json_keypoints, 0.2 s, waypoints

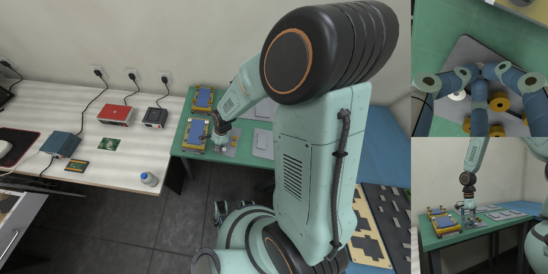R 358 139 842, 0 0 -100, 95 -30 0, 6, tips 0 -10 147, 10 6 147, -11 6 147. Base. Camera 39 210 1503, 49 0 -87, -1 -100 0
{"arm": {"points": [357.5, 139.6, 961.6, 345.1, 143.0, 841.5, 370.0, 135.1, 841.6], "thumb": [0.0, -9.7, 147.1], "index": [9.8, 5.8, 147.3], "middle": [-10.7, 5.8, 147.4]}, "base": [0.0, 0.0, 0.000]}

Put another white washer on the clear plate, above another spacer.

{"arm": {"points": [358.0, 143.9, 998.4, 348.4, 147.2, 878.4, 367.4, 141.1, 878.4], "thumb": [0.0, -5.6, 145.3], "index": [4.1, 2.7, 144.5], "middle": [-4.6, 2.7, 144.5]}, "base": [-0.2, -0.3, 0.000]}
